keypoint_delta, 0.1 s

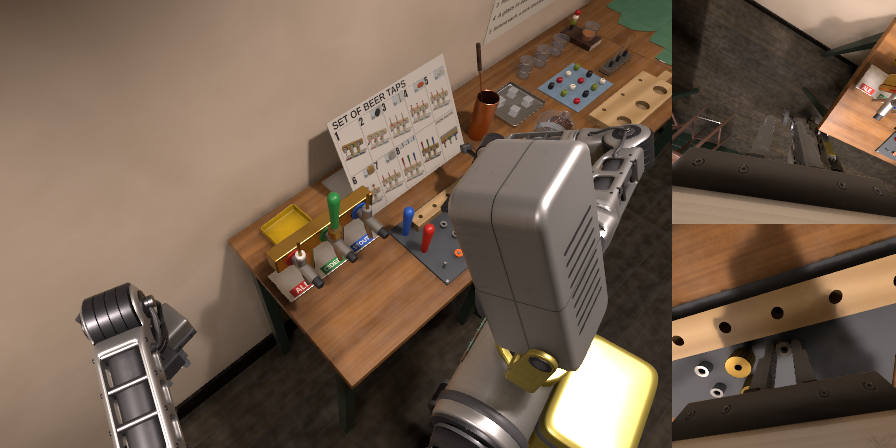R 358 1039 786, 0 100 0, 79 0 61, 22. L -266 699 215, 0 100 0, 59 0 81, 26. Base. Camera 1052, -2 82 57, 100 3 0

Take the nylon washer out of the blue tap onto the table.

R500501500485500489515500511 L500500500 B500500500
